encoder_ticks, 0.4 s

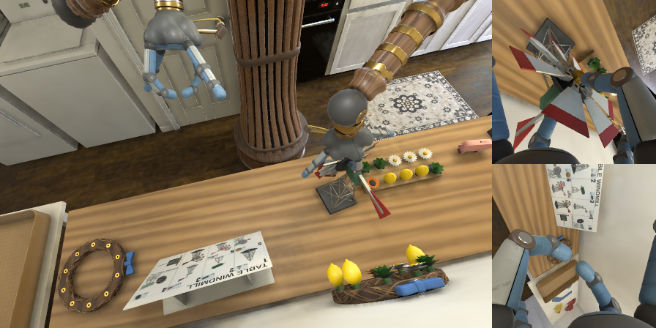R joints 78 80 -70 140 59 -99 102, 606 -401 1351, 62 -19 -76, 45 -70 54, 17, tips 0 -19 163, 146 0 158, 0 18 163, -146 0 157. L joints 8 102 -125 77 104 -75 70, 739 55 1077, -2 30 -95, -99 -12 -2, 37, tips 0 28 179, 146 0 158, 0 -28 179, -143 0 161. Torso joints 503. Base. Camera 1043 -287 1754, -47 2 -88, 20 97 -9
2933,2963,1253,3645,2721,921,3206,17,0,-19,163,146,0,158,0,18,163,-146,0,157,2136,3204,621,2929,3227,1193,2848,37,0,28,179,146,0,158,0,-28,179,-143,0,161,503,0,0,2048

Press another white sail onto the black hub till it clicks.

2931,2964,1255,3646,2723,920,3208,18,0,-19,163,146,0,158,0,18,162,-146,0,157,2105,3182,627,2892,3200,1129,2856,36,0,28,179,146,0,158,0,-28,179,-147,0,156,503,0,0,2048
